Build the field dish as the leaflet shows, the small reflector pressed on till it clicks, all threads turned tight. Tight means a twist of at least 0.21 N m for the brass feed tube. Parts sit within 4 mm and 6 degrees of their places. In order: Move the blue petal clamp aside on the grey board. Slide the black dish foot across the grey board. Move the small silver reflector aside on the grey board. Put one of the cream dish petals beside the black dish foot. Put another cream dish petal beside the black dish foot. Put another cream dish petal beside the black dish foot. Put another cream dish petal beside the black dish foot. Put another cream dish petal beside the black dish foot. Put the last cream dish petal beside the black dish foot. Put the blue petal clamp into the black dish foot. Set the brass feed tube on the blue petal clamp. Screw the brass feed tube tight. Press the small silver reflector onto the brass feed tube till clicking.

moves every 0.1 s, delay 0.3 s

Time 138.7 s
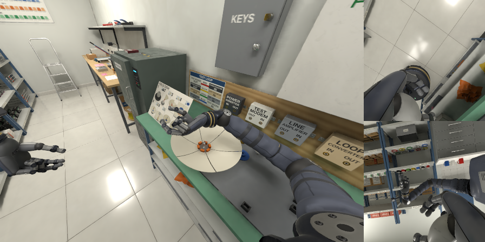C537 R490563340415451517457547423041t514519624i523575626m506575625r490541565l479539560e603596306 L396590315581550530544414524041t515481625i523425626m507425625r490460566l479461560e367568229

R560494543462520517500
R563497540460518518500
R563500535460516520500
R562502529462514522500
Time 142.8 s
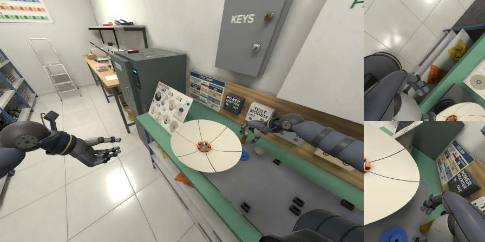C537 R593621369496600507461492592051t515514624i523580625m506580625r490541565l479539560e635569271 L440591328580531551534406504041t515481625i523425626m507425625r490460566l479461560e372578240

R498515499
R499504500
hold
hold
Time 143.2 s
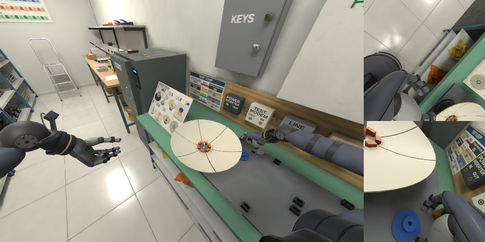C537 R595637366500600500460500592051t515514624i523580625m506580625r490541565l479539560e634566274 L440591328580531551534406504041t515481625i523425626m507425625r490460566l479461560e371577240

R496506499
R493512499t500502500
R495517500t500501500i500499500m500499500
R498519500t500503500i500497500m500497500
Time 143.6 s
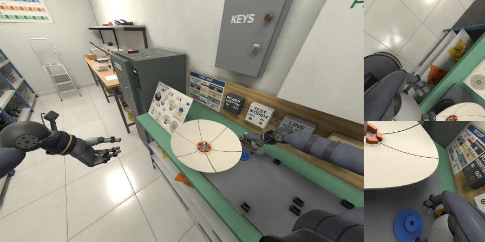C537 R594639366500600500460500592051t515514624i523580625m506580625r490541565l479539560e634565275 L440591328580531551534406504041t515481625i523425626m507425625r490460566l479461560e372578240

R499516500t500505500
R500510500t500501500
R500505500t500506500i500497500m500497500
Rt499499500i500499500m500499500
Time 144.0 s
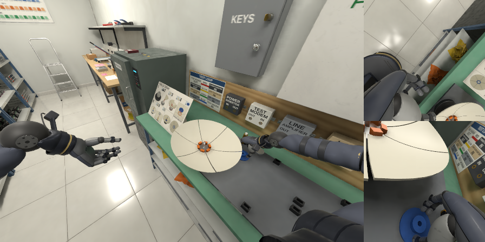C537 R593646366500600500460500591047t515516624i523578626m506578625r490541565l479539560e633561280 L440591328580531551534406504041t515481625i523425626m507425625r490460566l479461560e372578240

hold
Rt500502500i500496500m500496500
Ri500495500m500495500
Ri500495500m500495500
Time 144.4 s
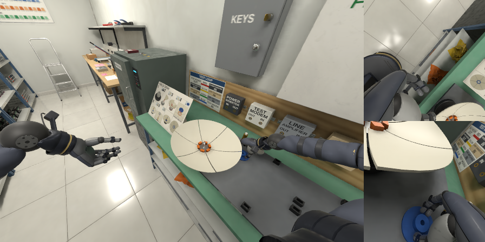C537 R593648366500600500460500592042t515519624i523576626m506576625r490541565l479539560e632558283 L440591328580531551534406504041t515481625i523425626m507425625r490460566l479461560e372578240

Rt500504500i500494500m500495500
Ri500495500m500495500
Rt500503500i500494500m500495500
Ri500497499m500499499
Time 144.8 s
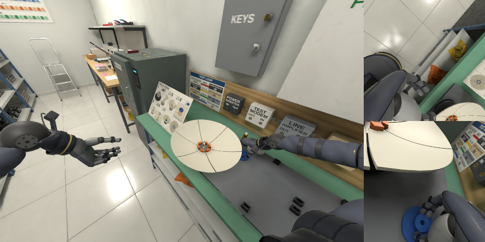C537 R593648366500600500460500592034t515522624i523571626m506571625r490541565l479539560e632558283 L440591328580531551534406504041t515481625i523425626m507425625r490460566l479461560e372578240

Rt501511498i499495498m500496498r500500498l500500498
Rt501519495i499492497m500493497r500500497l501500497
Rt501520494i499491497m500492497
Rt501520495i499489498m499491497r500500497l501501497
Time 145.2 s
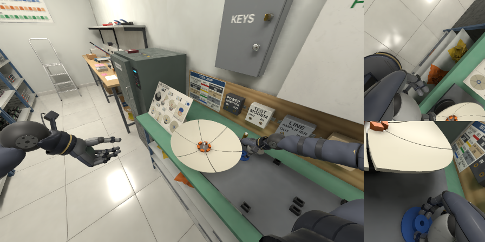C537 R593648366500600500460500592031t515522624i524568626m506568625r490541565l479539559e632558283 L440591328580531551534406504041t515481625i523425626m507425625r490460566l479461560e372578240

Rt502519495r500500497
Ri498489497l500500498
Rm500491497r500500497l500500498
hold
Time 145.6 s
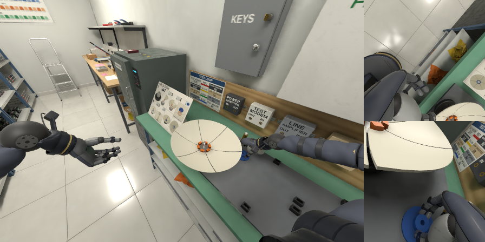C537 R593648366500600500460500592028t515525624i524567625m506568625r490541562l479539556e632558283 L440591328580531551534406504041t515481625i523425626m507425625r490460566l479461560e372578240

R501497500r500501497l500501498
R503486500
R504473500
R505460501r499501499l500501499
R506451503
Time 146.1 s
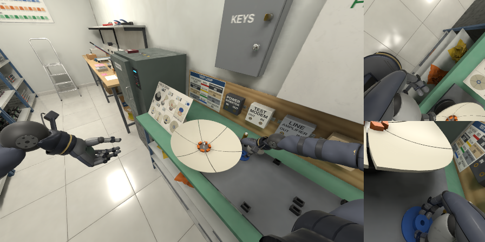C537 R593648366500600500460500592028t515524624i524567625m506567625r490541558l479540553e632559282 L440591328580531551534406504041t515481625i523425626m507425625r490460566l479461560e372578240

R504447507
R501448512
R496451520
R491455527
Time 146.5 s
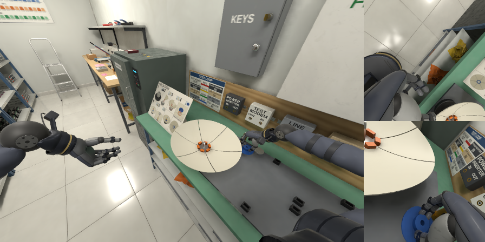C537 R595632367500600501460499592028t515524624i524567625m506567625r490542557l478541552e634568272 L440591329580531551534406504041t515481625i523425626m507425625r490460566l479461560e371578240

R480462529
R468471526
R457482513
R450492500
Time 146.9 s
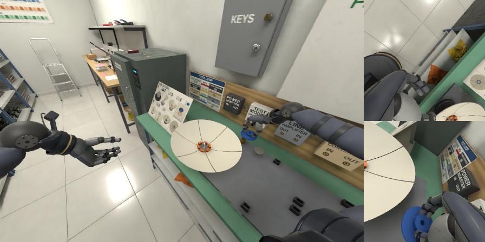C537 R594613373500600500460500592028t515524624i524567625m506567625r490542557l478541551e633561279 L440591328580531551534406504041t515481625i523425626m507425625r490460566l479461560e371578240

R448499490e490485514
R449502484
R450506481
R450507480
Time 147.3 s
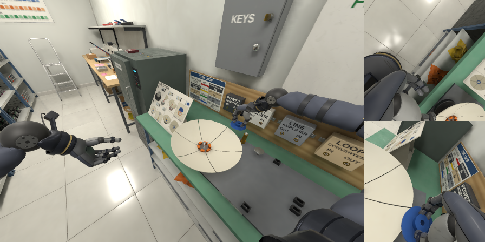C537 R577603380500600500460500592028t515524624i524567625m506567625r490542557l478541551e627545290 L440591328580531551534406504041t515481625i523425626m507425625r490460566l479461560e372577240

R451509478
R452510478
R458512481e479490521
R465513485e481495520
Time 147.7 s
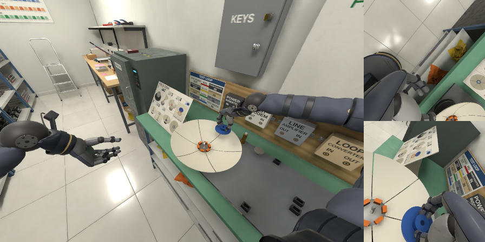C537 R557604374500600500460500592028t515524624i524567625m506567625r490542557l478541551e621538297 L440591328580531551534406504041t515481625i523425626m507425625r490460566l479461560e371577240

R477516490
R487517495e488498512
R495511498e493498506
hold
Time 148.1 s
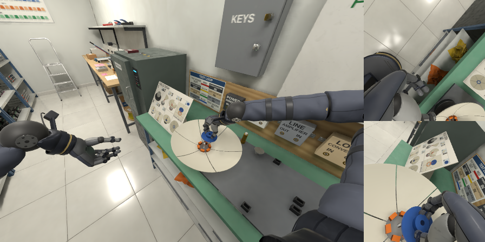C537 R538609365500600500460500592028t515524624i524567625m506567625r490542557l478541551e613533306 L440591328580531551534406504041t515481625i523425626m507425625r490460566l479461560e372577240

hold
hold
R501501500
R501504500
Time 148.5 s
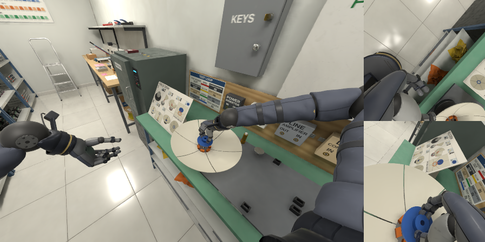C537 R533615363500600500460500592028t515524624i524567625m506567625r490542557l478541551e609533309 L440591328580531551534406504041t515481625i523425626m507425625r490460566l479461560e372577240

R501506500
R500506500e497497502
R500506500e494495503
R500507500e495496503
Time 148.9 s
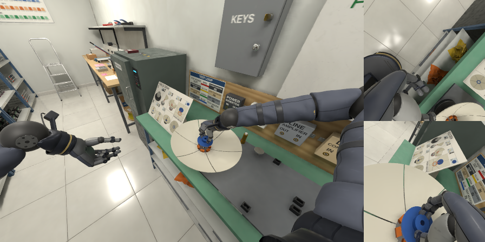C537 R533616363500600500460500592028t515524624i524567625m506567625r490542557l478541551e609533309 L440591328580531551534406504041t515481625i523425626m507425625r490460566l479461560e372577240

R500509500
R500510500
R500511500
R500511499e496501504
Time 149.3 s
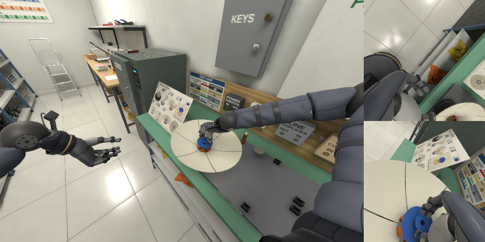C537 R533618363500600500460500592028t515524624i524567625m506567625r490542557l478541551e607532310 L440591328580531551534406504041t515481625i523425626m507425625r490460566l479461560e372577240

R500509499e496497503
R500506500e495497503
Re498497501
hold
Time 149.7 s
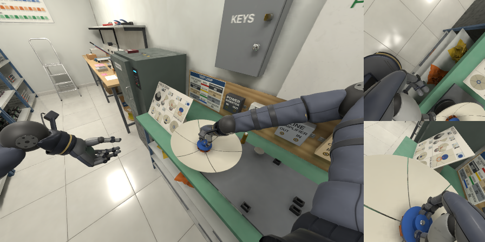C537 R533624363500600500460500592028t515524624i524567625m506567625r490542557l478541551e606533312 L440591328580531551534406504041t515481625i523425626m507425625r490460566l479461560e372577240

Rm500492498r500501499
hold
Rt501515496i499492498m500494498
Rt500505499i500497499m500498499
Rt500499500i500501500m500501500r500499500
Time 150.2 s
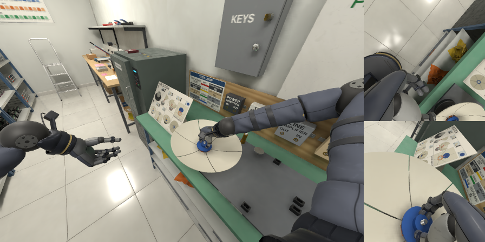C537 R533625363500600500460500592028t515524624i524567625m506567625r490543556l478541551e605533313 L440591328580531551534406504041t515481625i523425626m507425625r490460566l479461560e372577240

Rt500498500i500502500m500502500
Rt500497500i500503500m500503500
Rt500496500i500504500m500504500
Rt500493500i500509500m500509500r500498503l500500503
Ri500507500r500499506l500499503
Rr500499505l501497504
Rt500499500l501498503
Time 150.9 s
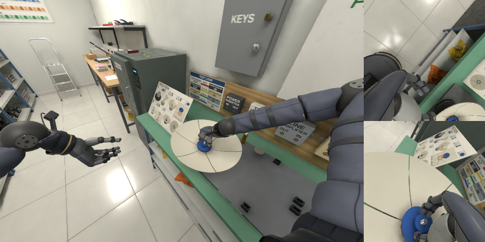C537 R533625363500600500460500592034t515521624i524570625m506570625r490542556l478541551e605533313 L440591328580531551534406504041t515481625i523425626m507425625r490460566l479461560e372577240

R500498500r500500502l501499503
R500487500r500500502
R500474500r500500502l500500502
R500461499r500500502l500500502
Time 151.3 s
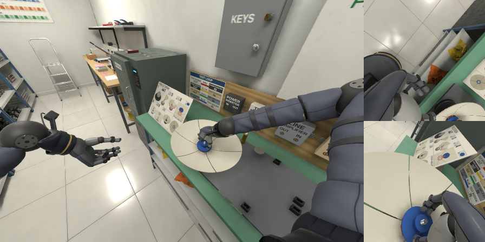C537 R533625363500600500460500592048t515515624i524578625m506578625r490540562l479539556e605533313 L440591328580531551534406504041t515481625i523425626m507425625r490460566l479461560e372577240

R499457499r500500502
R499471499
R500490500499500500500r500500501
hold
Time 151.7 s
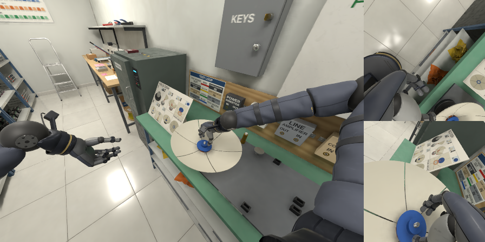C537 R533615363500600500460500592048t515515624i524578625m506579625r490540564l479539558e606526309 L440591328580531551534406504041t515481625i523425626m507425625r490460566l479461560e372577240

hold
hold
hold
R510490506500503500500t500502500i500499500m500499500
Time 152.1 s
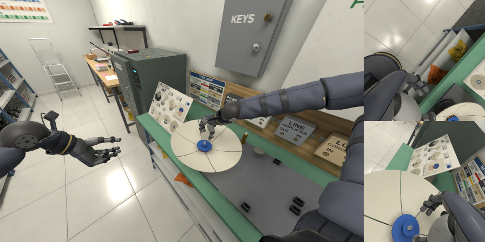C537 R533608363500600500460500592048t515515624i524578625m506579625r490540566l479539559e606522306 L440591328580531551534406504041t515481625i523425626m507425625r490460566l479461560e372577240

R522484513500508500500t501509499i499496499m500496499r500500499l500500499
R533491518500514500500t500502500i500499500m500499500r500500501l500500501
R540502520500517500500t500508499i500496499m500496499r500500499l500500499
R545506521500518500500t499498501i500499501m501499501r500500501l500500501
